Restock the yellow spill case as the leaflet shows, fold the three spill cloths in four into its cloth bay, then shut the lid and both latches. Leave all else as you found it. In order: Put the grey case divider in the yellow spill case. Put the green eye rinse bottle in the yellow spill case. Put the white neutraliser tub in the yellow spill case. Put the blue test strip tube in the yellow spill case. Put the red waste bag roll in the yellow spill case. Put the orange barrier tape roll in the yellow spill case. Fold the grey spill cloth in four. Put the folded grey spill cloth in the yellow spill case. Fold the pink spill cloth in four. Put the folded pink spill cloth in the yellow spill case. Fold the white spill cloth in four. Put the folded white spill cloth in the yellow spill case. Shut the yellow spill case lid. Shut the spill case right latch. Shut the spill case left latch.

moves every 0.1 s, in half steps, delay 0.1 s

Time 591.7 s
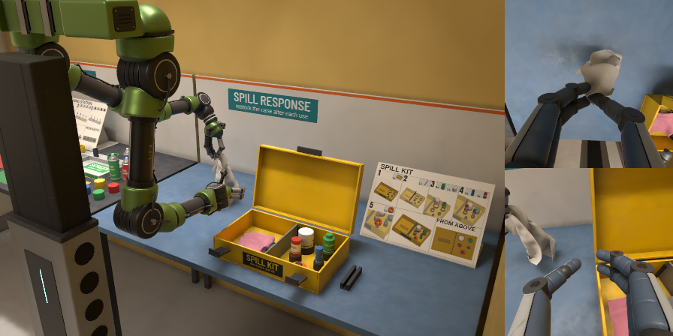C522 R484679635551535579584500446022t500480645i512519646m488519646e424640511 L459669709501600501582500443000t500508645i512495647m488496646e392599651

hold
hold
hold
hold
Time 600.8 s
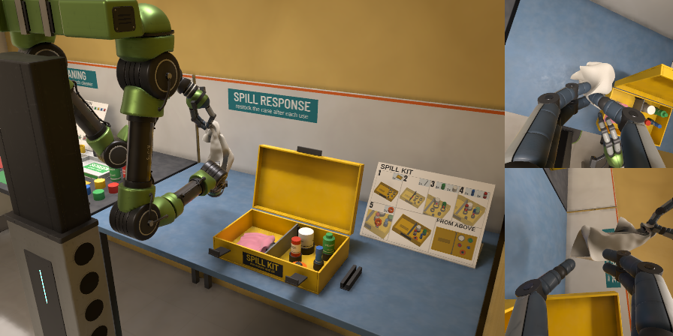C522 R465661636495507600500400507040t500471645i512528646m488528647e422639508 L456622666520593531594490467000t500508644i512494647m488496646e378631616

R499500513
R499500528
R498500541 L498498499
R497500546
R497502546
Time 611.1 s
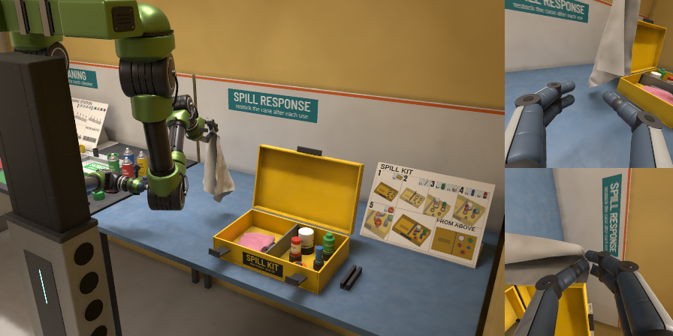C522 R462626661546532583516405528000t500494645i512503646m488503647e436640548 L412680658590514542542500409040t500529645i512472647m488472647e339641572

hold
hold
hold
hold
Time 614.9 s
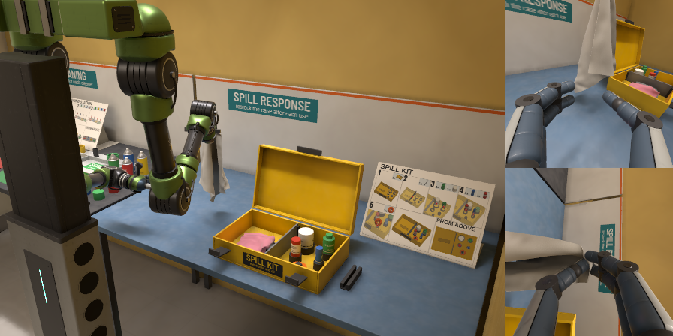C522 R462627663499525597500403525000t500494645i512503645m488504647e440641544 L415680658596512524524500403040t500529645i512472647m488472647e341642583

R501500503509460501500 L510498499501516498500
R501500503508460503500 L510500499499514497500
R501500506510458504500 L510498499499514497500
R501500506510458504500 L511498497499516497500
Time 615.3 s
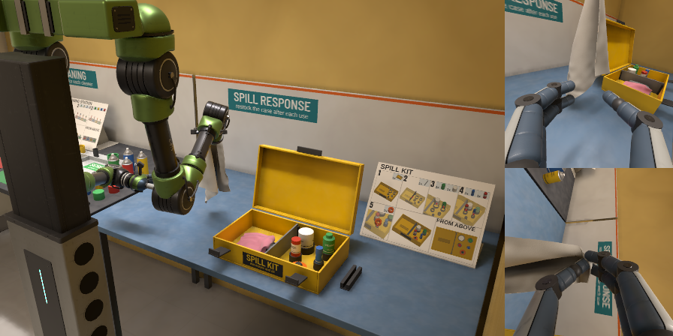C522 R461627664478522595496402521000t500494645i512503645m488504647e443641546 L417680658598511516516500401040t500529645i512472647m488472647e342642588

R501500506510458504500 L511498497501516498500
R500498504510460504500 L513498499501516498500
R500500504510460504500 L513498499501516498500
R500498504510460504500 L512498500499516497500
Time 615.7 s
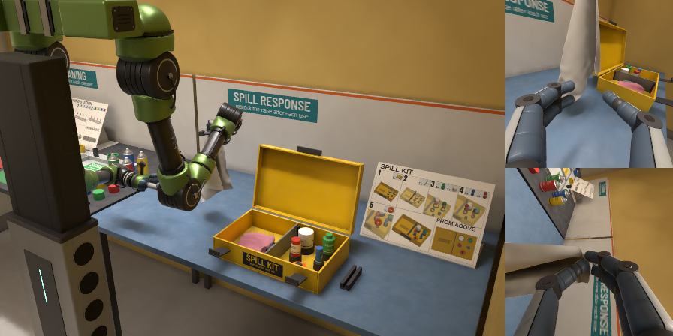C522 R461627665457516589494401515000t500494645i512502645m488504647e447639551 L419680658599510508508500400040t500529645i512472647m488472647e344642593

R501500503508462503500 L510498499499514497500
R501498503508466503500 L508498498501512498500
R501498503506474502500 L507498497501510498500
R500498500503482502500 L504498498500508500500
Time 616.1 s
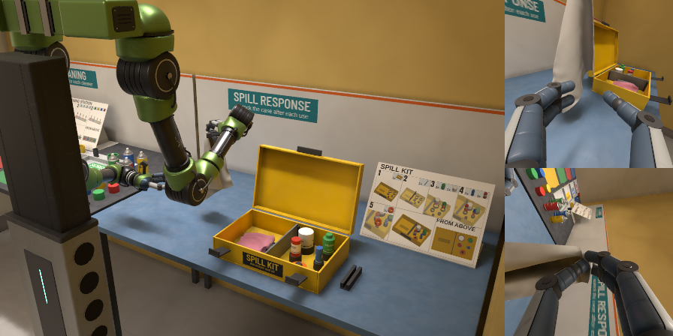C522 R461627666440512579493401509000t500494645i512502645m488504648e452637556 L420680658600509501501500400040t500529645i512472647m488472647e345642598

R498498499502488501500
hold
hold
hold
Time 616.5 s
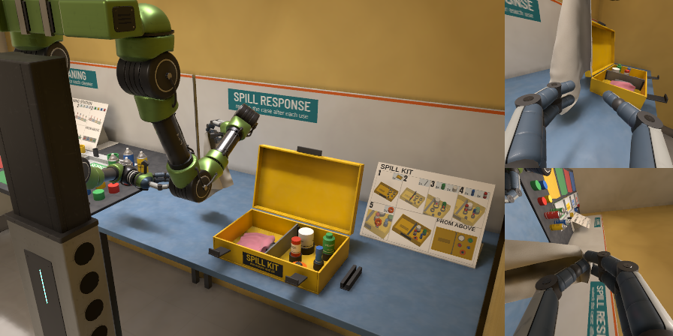C522 R460627666435510575493401508000t500494645i512502645m488504648e453636557 L421680658600509498498500400040t500529645i512472647m488472647e345642599

hold
hold
hold
hold
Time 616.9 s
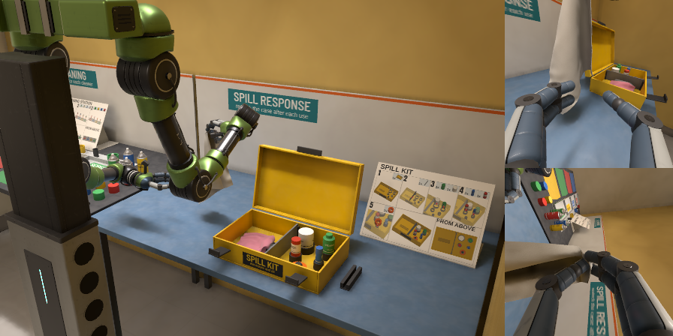C522 R460627666435511575493401508000t500494645i512502645m488504648e453636557 L421680658600509498498500400040t500529645i512472647m488472647e345642599

hold
hold
hold
hold
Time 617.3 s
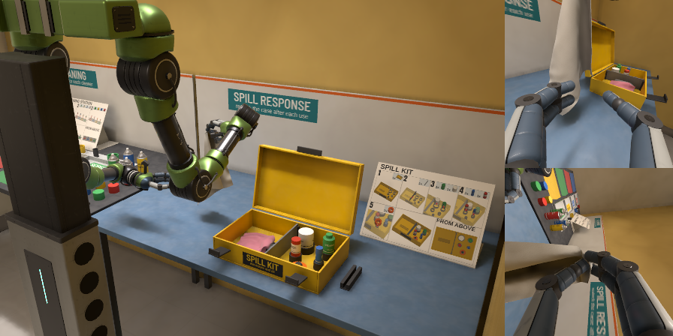C522 R460627666435511575493401508000t500494645i512502645m488504648e453636557 L421680658600509498498500400040t500529645i512472647m488472647e345642599

hold
hold
hold
hold
hold
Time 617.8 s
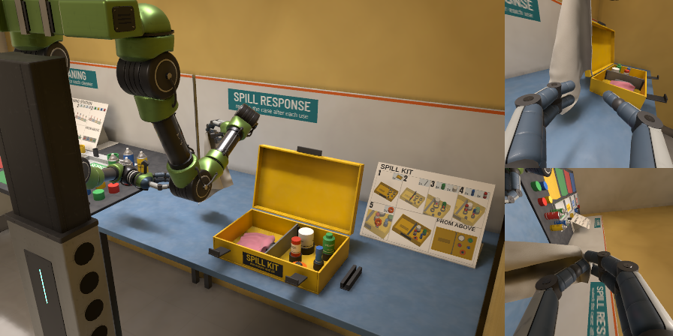C522 R460627666435511575493401508000t500494645i512502645m488504648e453636557 L421680658600509498498500400040t500529645i512472647m488472647e345642599

hold
hold
hold
hold
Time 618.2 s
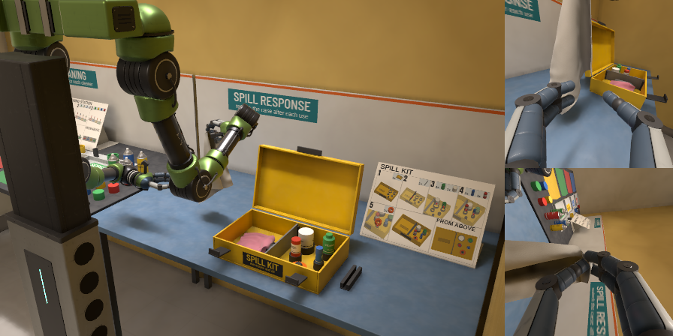C522 R460627666435511575493401508000t500494645i512502645m488504648e453636557 L421680658600509498498500400040t500529645i512472647m488472647e345642599

L514498497t500495500i500505500m500505500
L529496495
L554494494501502498500
L571492493
L581490492t500492497i500507498m500507498
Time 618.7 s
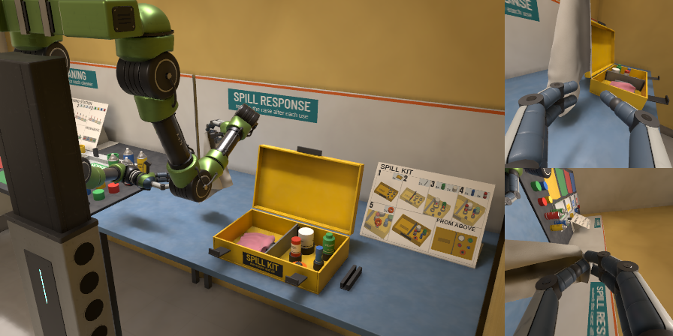C522 R460627666435511575493401508000t500494645i512502645m488504648e453636557 L426679657600508498498500400031t500525645i512476646m488476646e347642600

L584490491500502500500t500497499i500503499m500503499
L576494491t500490497i500508498m500508498
L569496492t500500501i500501501m500501501
L561500493t500504502i500498501m500498501
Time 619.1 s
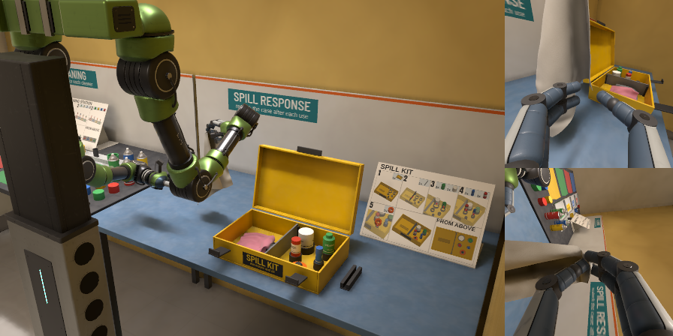C522 R460627666435511575493401508000t500494645i512502645m488504648e453636557 L438678656600508497497500400019t500518643i512482645m488482645e350641604

L555502495
L550502496
L544502497
L538502496
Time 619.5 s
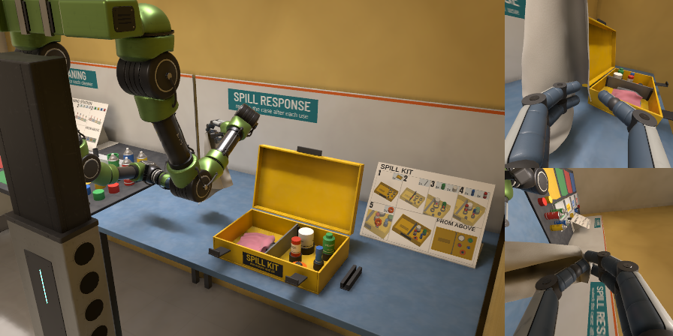C522 R460627666435511575493401508000t500494645i512502645m488504648e453636557 L447679656600508496496500400027t500523645i512479646m488479646e353640607

L533500497
L527500495
L520500498
hold
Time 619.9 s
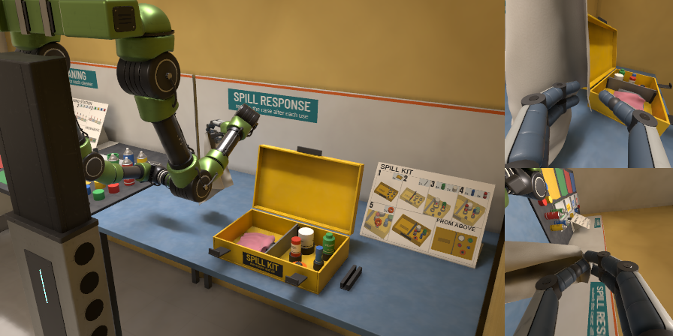C522 R460627666435511575493401508000t500494645i512502645m488504648e453636557 L453679656600508497497500400027t500523645i512479646m488479646e355640608

hold
L501498498
hold
hold
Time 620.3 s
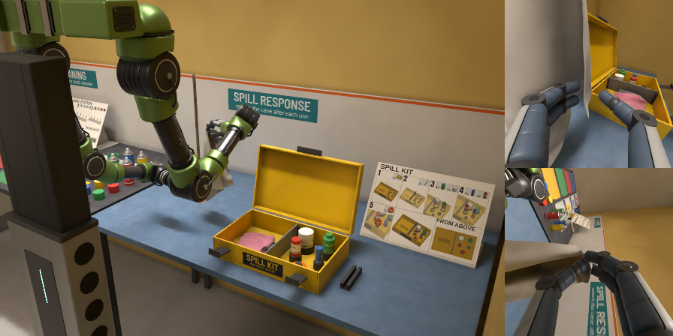C522 R460627666435511575493401508000t500494645i512502645m488504648e453636557 L454679656600508496497500400027t500523645i512479646m488479646e356639609

hold
hold
L497498498
hold
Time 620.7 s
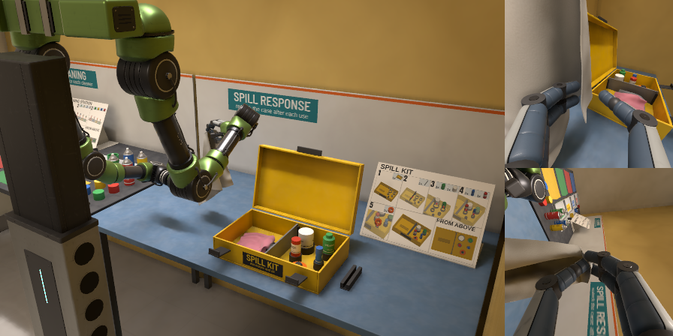C522 R460627666435511575493401508000t500494645i512502645m488504648e453636557 L454679656600508497497500400027t500523645i512479646m488479646e356639609

hold
hold
hold
hold
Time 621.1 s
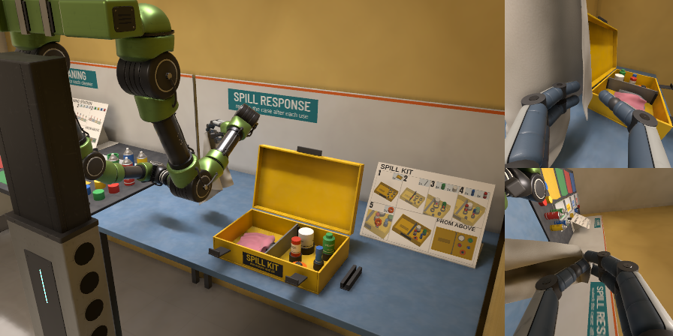C522 R460627666435511575493401508000t500494645i512502645m488504648e453636557 L454679656600508497497500400027t500523645i512479646m488479646e355639609

hold
hold
hold
hold
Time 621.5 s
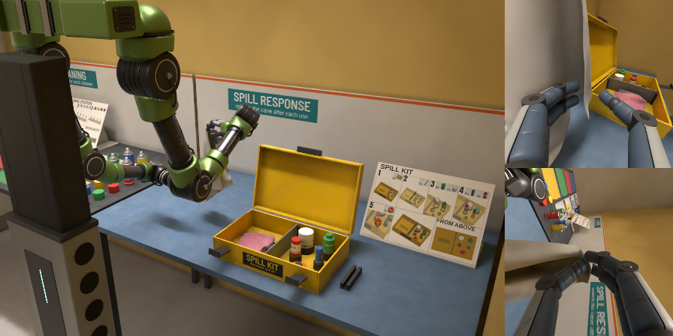C522 R460627666435511575493401508000t500494645i512502645m488504648e453636557 L454679656600508497497500400027t500523645i512479646m488479646e355639609

hold
hold
hold
hold
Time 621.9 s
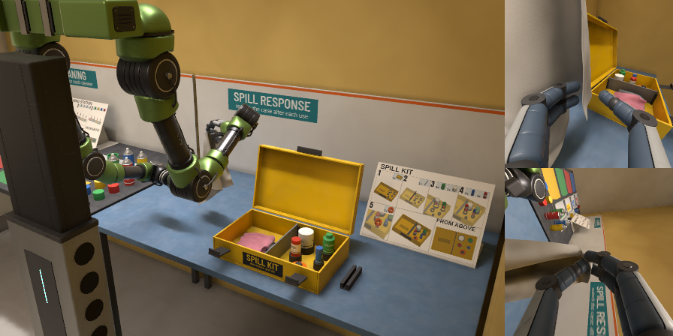C522 R460627666435511575493401508000t500494645i512502645m488504648e453636557 L454679656600508497497500400027t500523645i512479646m488479646e355639609

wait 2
Lt500498500i500501500m500501500
Lt500495500i500504500m500504500
hold
Lt500495500i500504500m500504500
